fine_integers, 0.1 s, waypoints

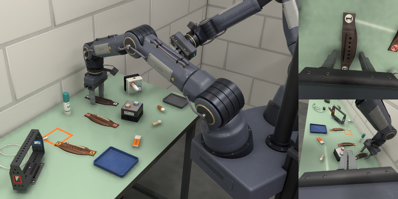R 476 114 220, 4 91 -42, 90 15 41, 2. L 662 326 12, 0 0 -100, -56 83 0, 58. Base. Camera -560 831 788, 73 -46 -51, -52 -85 2
47646,11429,22019,-12281,-19049,-12531,174,66166,32559,1202,9162,-30033,6,5796,0,0,0

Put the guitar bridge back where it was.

47653,11414,21943,-12215,-19096,-12540,0,66203,32555,1261,9265,-29949,152,1797,49,2,-9
